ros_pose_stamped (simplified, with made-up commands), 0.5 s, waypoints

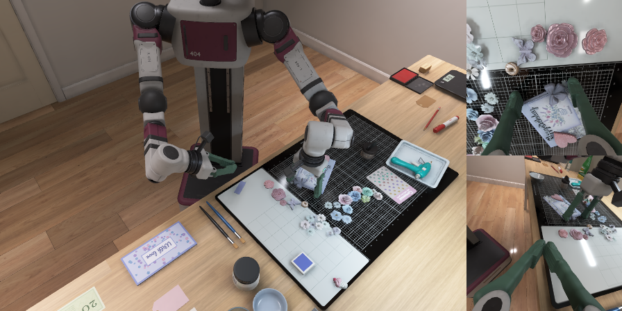R 464 107 71, -40 77 -50, 89 46 0, 0. L 472 330 22, -1 -2 -100, -56 -83 2, 80. Camera 1121 180 822, -68 -7 -73, -10 100 0
right_pose: {position: {x: 0.4643, y: 0.1066, z: 0.0705}, orientation: {x: -0.450, y: -0.741, z: -0.260, w: 0.425}}
right_gripper: {position: 0.0000}
left_pose: {position: {x: 0.4724, y: 0.3304, z: 0.0223}, orientation: {x: 0.957, y: -0.291, z: -0.002, w: 0.011}}
left_gripper: {position: 0.0801}

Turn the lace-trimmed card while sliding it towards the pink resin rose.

right_pose: {position: {x: 0.4648, y: 0.1068, z: 0.0698}, orientation: {x: -0.450, y: -0.741, z: -0.260, w: 0.425}}
left_pose: {position: {x: 0.4720, y: 0.3366, z: 0.0132}, orientation: {x: 0.973, y: -0.230, z: -0.004, w: 0.009}}
left_gripper: {position: 0.0802}
